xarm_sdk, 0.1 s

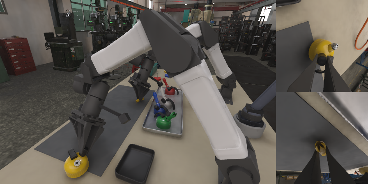R 464 -2 19, 18 48 -86, -92 40 3, 15. L 435 396 53, 2 65 -76, 28 72 63, 18. Camera 178 583 363, 41 -81 -43, -89 -46 1
right.set_servo_cartesian([464.4, -2.2, 19.0, 178.0, 31.2, -114.7])
right.set_gripper_position(166)
left.set_servo_cartesian([435.3, 395.8, 52.8, 140.3, -9.8, 167.0])
left.set_gripper_position(201)

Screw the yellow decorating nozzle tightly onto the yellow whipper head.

right.set_servo_cartesian([459.9, -7.5, 51.2, 176.1, 32.0, -121.2])
right.set_gripper_position(53)
left.set_servo_cartesian([439.6, 378.5, 72.7, 142.5, -4.2, 169.7])
left.set_gripper_position(88)
